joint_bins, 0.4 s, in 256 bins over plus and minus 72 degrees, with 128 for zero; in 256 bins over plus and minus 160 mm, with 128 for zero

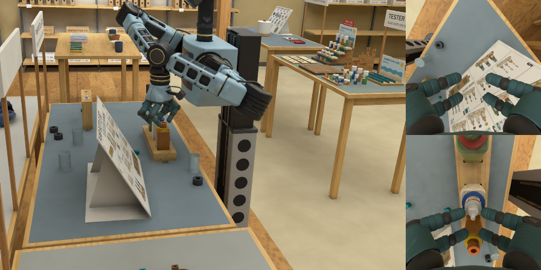R joints 120 11 -109 136 -76 61 115, 220 -8 138, 0 -1 -100, -100 -1 0, 20, tips 19 -18 109, 19 18 110, -19 16 107, -19 -15 107. L joints 116 106 -91 131 -80 113 68, 289 409 249, 0 0 -100, 75 66 0, 33, tips 19 25 109, 19 -25 109, -19 -24 109, -19 25 109. Torso joints 683. Base. Camera 507 1727 728, -25 -90 -35, -97 24 5

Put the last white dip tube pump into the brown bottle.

129 129 130 128 130 130 127 55 128 128 128 128 127 128 128 129 128 128 127 129 128 128 128 128 128 128 128 76 128 128 128 128 128 128 128 128 128 128 128 128 128 128 128 128
